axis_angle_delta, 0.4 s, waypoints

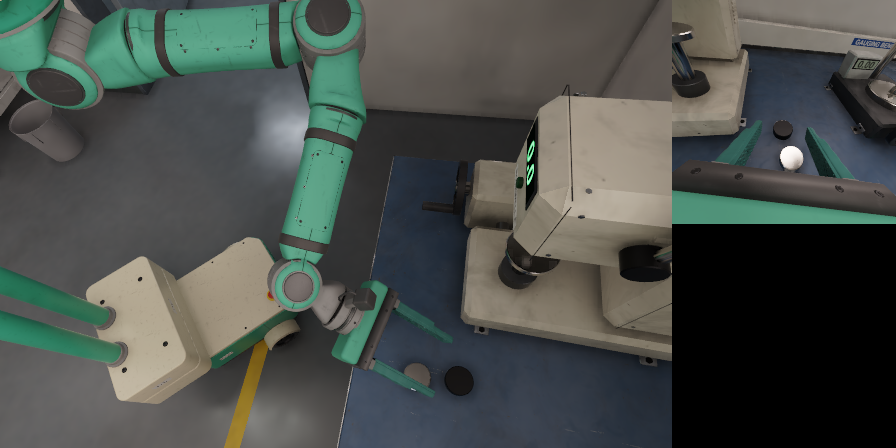R 303 -671 73, 44 -70 -56, -84 -54 1, 80. Camera 203 -717 777, 13 45 -88, 84 -53 -15

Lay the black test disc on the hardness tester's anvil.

position: 2.5 -4.1 -5.2; rotation: 0.29 -0.93 0.22 0.5
